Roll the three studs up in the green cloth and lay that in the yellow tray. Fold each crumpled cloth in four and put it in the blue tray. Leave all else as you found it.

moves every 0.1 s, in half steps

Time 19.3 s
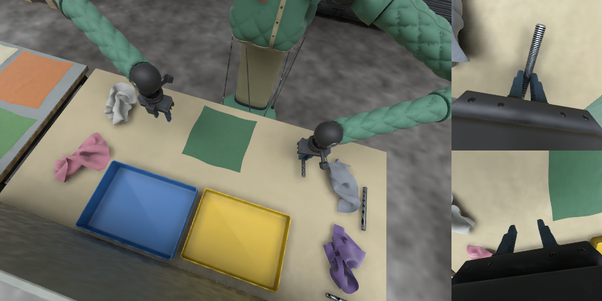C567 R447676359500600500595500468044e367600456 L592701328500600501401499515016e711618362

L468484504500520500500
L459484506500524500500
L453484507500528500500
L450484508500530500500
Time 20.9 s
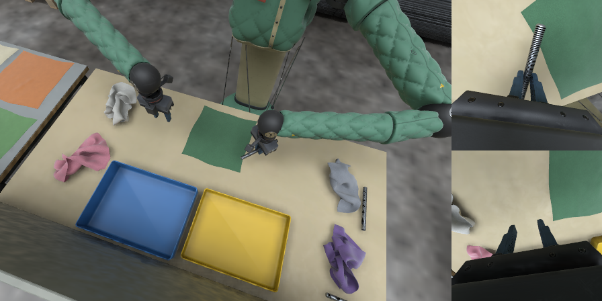C567 R446676359500600500595500468044e367600456 L543696334500600501455500589016e669623333

L437500511500534502500
L434502510500536500500
L429504511500538500500
L429506511500536500500
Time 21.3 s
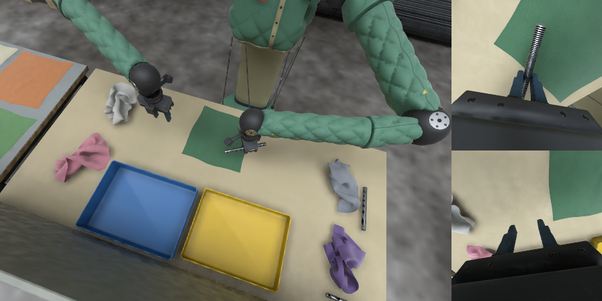C567 R446677360500600500595500468044e367600456 L528697336500600501482499598016e654624327

L429506513500536502500
L431506511500536502500e422504480
L435506512500536502500
L440508510498532500500
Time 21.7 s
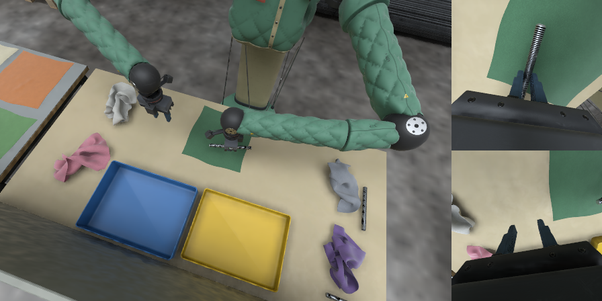C567 R446677360500600500595500468044e367600456 L512699339500600501509499600016e638625323

L444510510500528500500
L452508509500524502500
L463508507500520502500
L473508508500516500500
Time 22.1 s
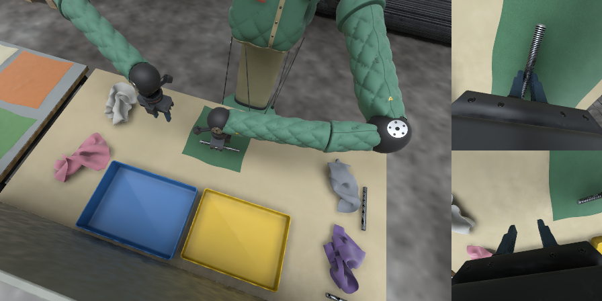C567 R446677360500600500595500468044e367600455 L502702340500600501526499597016e626627322

L484510504500512500500
L491510504500508502500
L495512505500504502500
L499514504500504500500
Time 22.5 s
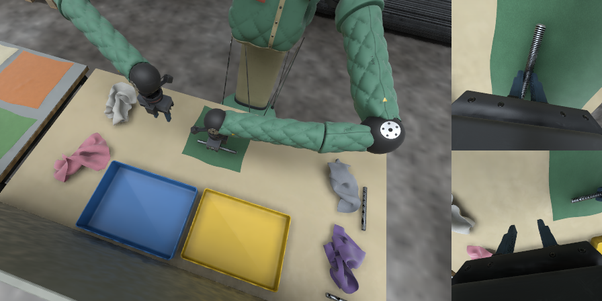C567 R446676360500600500595500468044e367600455 L500706341500600501531499595016e623629322

L500514502
L500512502500502500500e485504500
L500508502
L501502502
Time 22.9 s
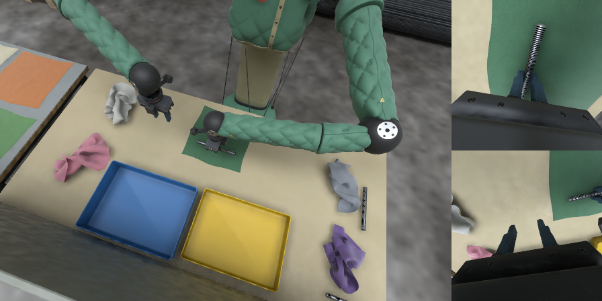C567 R446676360500600500595500468044e367600456 L499709341500600501532499595016e622629322

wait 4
L502496500
hold
L504496501
hold
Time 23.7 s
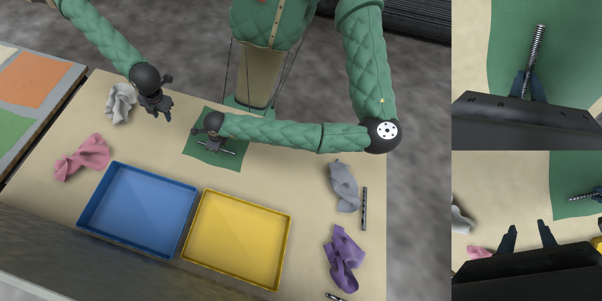C567 R446677360500600500595500468044e367600455 L500709341500600501532499595016e622630322

hold
hold
L503494505
L504494509
L506496510
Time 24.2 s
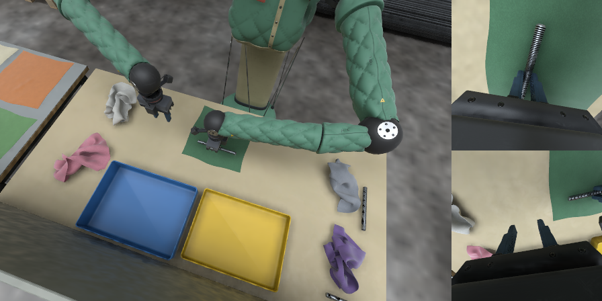C567 R446677360500600500595500468044e367600455 L500709342500600501532499595016e622630322

L506500510
hold
hold
hold
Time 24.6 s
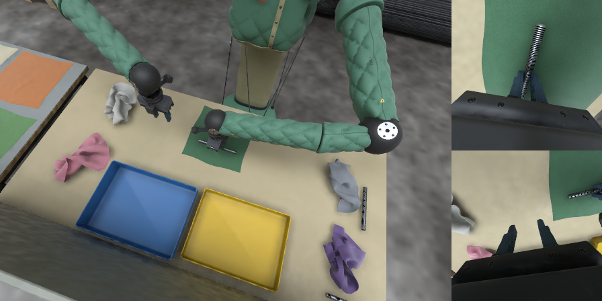C567 R446676360500600500595500468044e367600455 L500709343500600501532499595016e623630322

L501496502500500500510
L501496502500500500508
hold
L504498501
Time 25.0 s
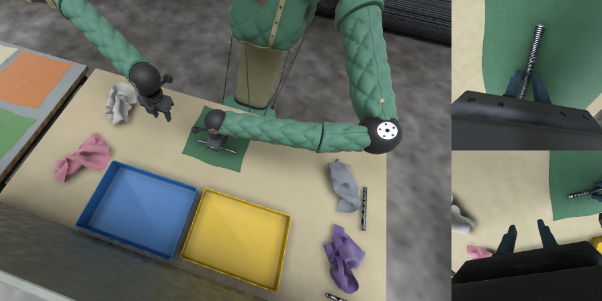C567 R446676360500600500595500468044e367600455 L500709343500600501532499595026e622630322

hold
hold
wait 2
L504460501
L509424498498500500503
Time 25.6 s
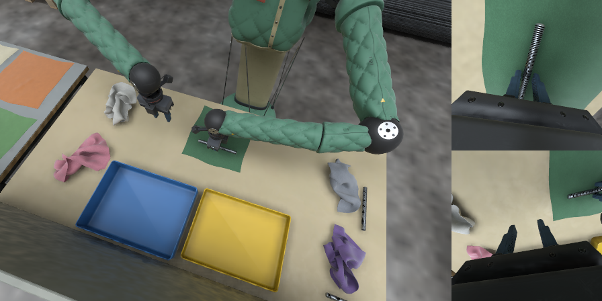C567 R446677359500600500595500468044e367600455 L501706343500600501532499595024e623629322

L517430496498498500500
L529454493500496500504
L541466486502490500500
L553470478500486500500e547484504
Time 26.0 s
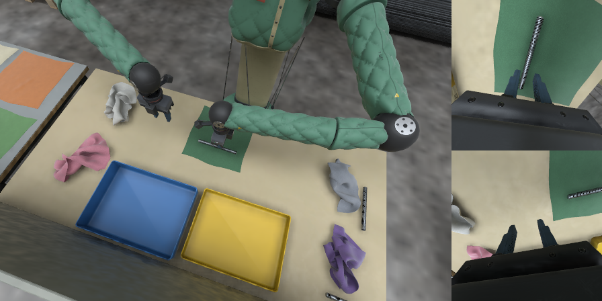C567 R446676360500600500595500468044e367600455 L506695341500600500529499596028e630623321

L566472475500482500500e560482507
L575474474500478500500e569484511
L586476468500472500500
L593478466500470500500
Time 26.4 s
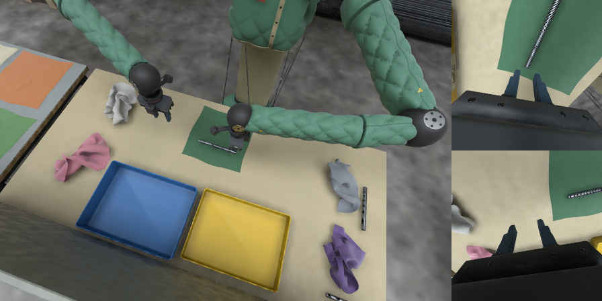C567 R446676360500600500595500468044e367600456 L522690334500600500512500599028e646619324

L600480463500470500500
L603482460500468500503e593484532
L605486461500466498500
L607486459500466498500
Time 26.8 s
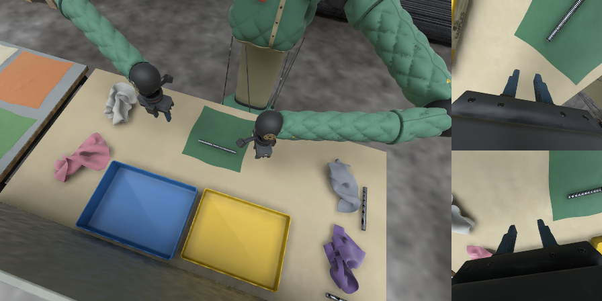C567 R446676360500600500595500468044e367600456 L543686326500600500488500599031e668615331

L606488457500466500500
L601490460500468500500
L599494461500470500500e572486543
L594496464500472500500
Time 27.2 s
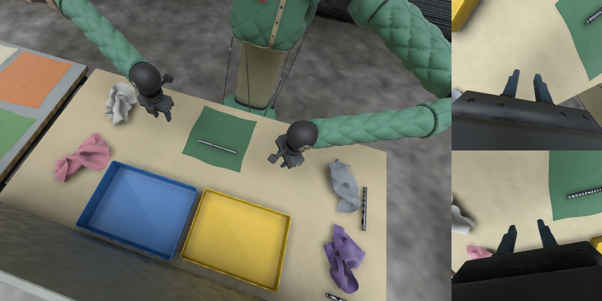C567 R446676360500600500595500468044e367600456 L565685316500600501465499594031e688613342

L590496463500472500500
L585496464500474500500
L588500462500474498500
L592504461500472498500e544490538
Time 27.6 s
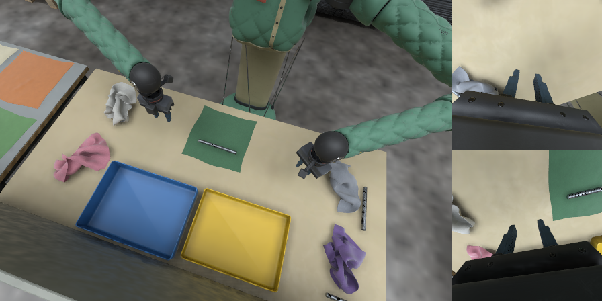C567 R447676359500600500595500468044e367600456 L582684309499600501449499586031e702611352

L597504459500470500500
L600504457498470500500
L600508457498470500500
L598506457500470500500
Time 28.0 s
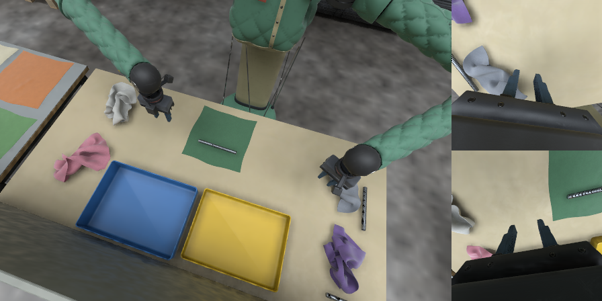C567 R447676360500600500595500468044e367600456 L606686298500600501429499570031e713609363

L596506456500472500500
L593508458498472500500e517492521
L593508458499472498500
L584506461500474500500
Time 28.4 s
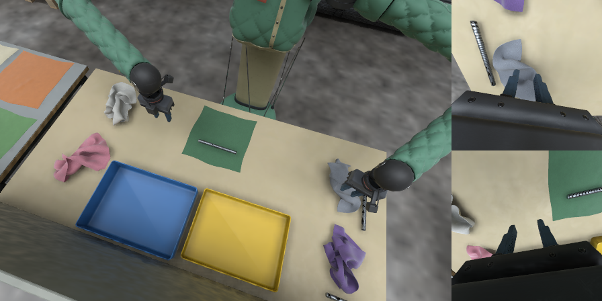C567 R447676359500600500595500468044e367600456 L627689288500600500415499553031e720607371

L577506466500476500500
L574506467498478500500
L568504470498480500500
L558504474500482498500
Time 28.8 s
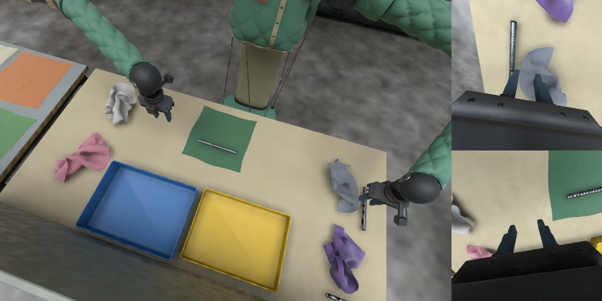C567 R447676359500600500595500468044e367600456 L643691280499600500407499538031e723607375

L547502479500486498500
L534500486498490500500
L518498494498494500500
L506496500
